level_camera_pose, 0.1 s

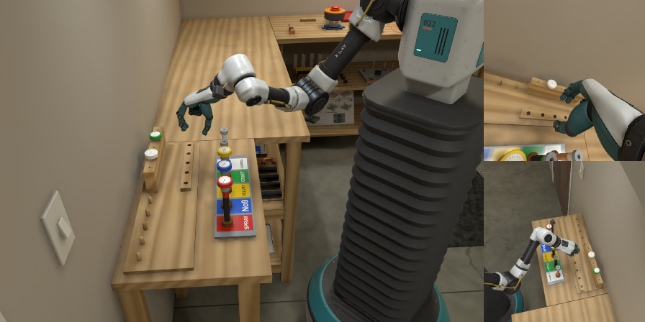R -152 590 1016, -15 99 -2, -94 -14 30, 46, tips 15 16 125, 23 78 126, 6 78 125, -10 41 64, -21 39 59. Base. Camera 784, -1 57 82, 100 3 0
R462648504485599498406486530046t500500500i500500500m500500500r500500500l500500500 B500500500

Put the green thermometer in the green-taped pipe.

R452650512485599498406486531046r500499501l500500501
